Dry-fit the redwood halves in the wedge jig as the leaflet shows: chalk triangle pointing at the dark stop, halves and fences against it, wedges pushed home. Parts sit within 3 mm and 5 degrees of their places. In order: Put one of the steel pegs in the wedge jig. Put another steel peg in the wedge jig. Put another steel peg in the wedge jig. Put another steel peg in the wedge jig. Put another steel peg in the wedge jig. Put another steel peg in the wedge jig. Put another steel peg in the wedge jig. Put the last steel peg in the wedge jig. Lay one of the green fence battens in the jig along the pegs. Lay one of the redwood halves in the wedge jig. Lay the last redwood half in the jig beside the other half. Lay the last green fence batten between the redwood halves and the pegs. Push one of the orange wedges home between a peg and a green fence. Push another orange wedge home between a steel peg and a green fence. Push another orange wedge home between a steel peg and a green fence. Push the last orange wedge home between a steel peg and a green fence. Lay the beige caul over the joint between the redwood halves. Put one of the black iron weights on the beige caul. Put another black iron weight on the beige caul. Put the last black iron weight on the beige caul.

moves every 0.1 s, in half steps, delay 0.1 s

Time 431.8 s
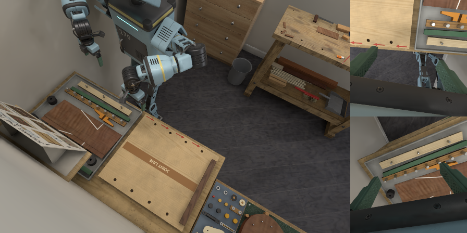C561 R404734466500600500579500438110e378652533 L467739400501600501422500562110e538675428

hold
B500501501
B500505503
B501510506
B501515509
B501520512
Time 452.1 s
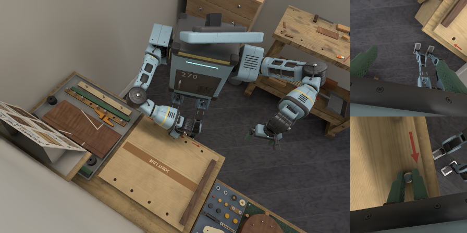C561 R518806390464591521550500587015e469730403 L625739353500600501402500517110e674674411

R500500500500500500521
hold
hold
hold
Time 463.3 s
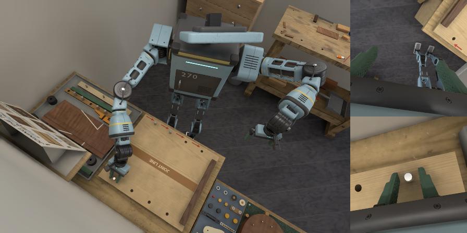C561 R442800314472583451414500550036e448727413 L625739353500600501402500517110e674674411

R450472589502520497500
R438490608503524495500
R437494614503526495500
R437498614502526497500
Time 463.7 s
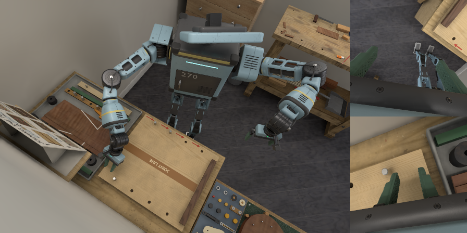C561 R429794336466584458424501565036e430720429 L625739353500600501402500517110e674674411

R437498614502526497500e441484586
R437498614502526497500
R437498614502526497500
R437500614503526495500
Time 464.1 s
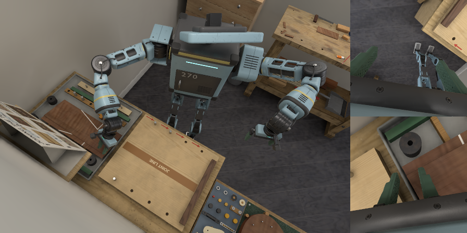C561 R415794361461585466438502578036e418718449 L625739353500600501402500517110e674674411

R438500612503526495500
R438500612502526497500
R440502613502526497500
R439502615504526498500
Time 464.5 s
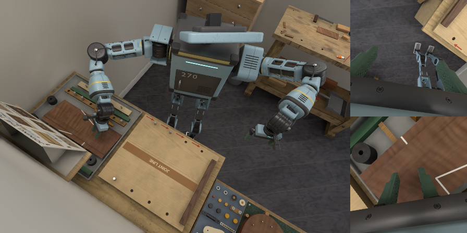C561 R403793383458587474452503588036e412718470 L625739353500600501402500517110e674674411

R439504615504526498500
R440504613503526495500
R439506611503526495500
R439506611502526497500
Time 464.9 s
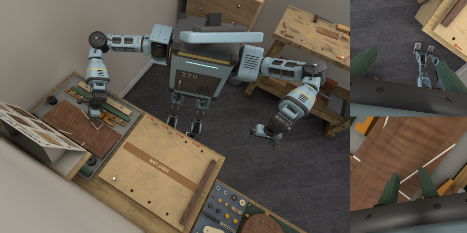C561 R390794408457589485471502596036e412718491 L625739353500600501402500517110e674674411

R441504612502526497500e514508582
R441504614502526497500
R443506608502524497500
R451506592502520497500
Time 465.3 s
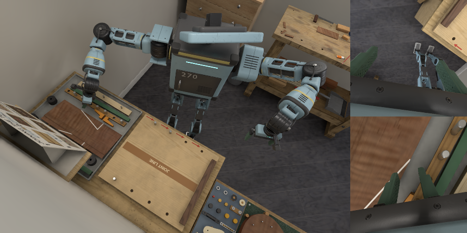C561 R377795433457590494490501600036e416719508 L625739353500600501402500517110e674674411

R464504567501516498500
R481500538
R494500510
hold
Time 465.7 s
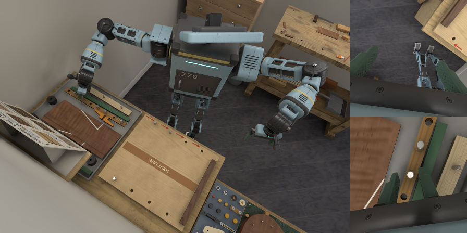C561 R370796445458591499499501600036e418719514 L625739353500600501402500517110e674674411

hold
R500520500e496506491
R500542500e493508481
R500546500e493506481
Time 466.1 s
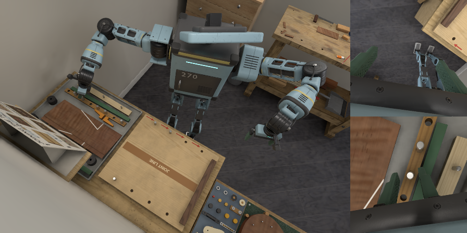C561 R370799445458591499499501600036e418720512 L625739353500600501402500517110e674674411

R501540498500500500464
R501522498
hold
R500500500
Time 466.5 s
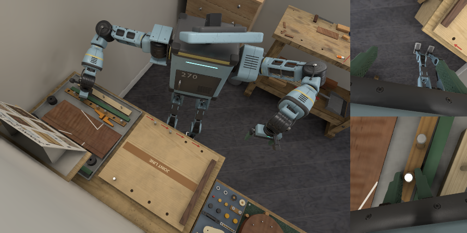C561 R370806445458591499500500600016e417720509 L625739353500600501402500517110e674674411

R500496500
R500472500
R502444497
R512426489500498500500
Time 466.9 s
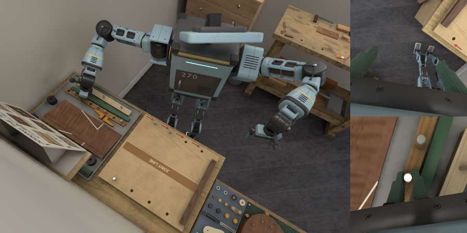C561 R370802445458591499499501600015e418720512 L625739353500600501402500517110e674674411

R527424472500496500500
R553450443502490501500e494502484
R574480417502484501500e483502456
R582494408500482500500e479498439
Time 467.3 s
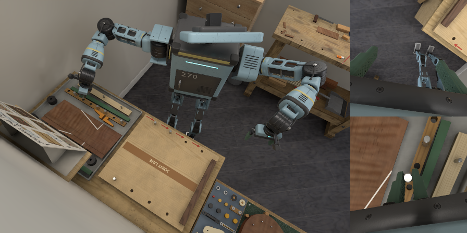C561 R379789436457590497493500600015e416719509 L625739353500600501402500517110e674674411

R584498409501484498500e479496429
R584500409501484498500
R586498406498482499500
R587498408498482499500
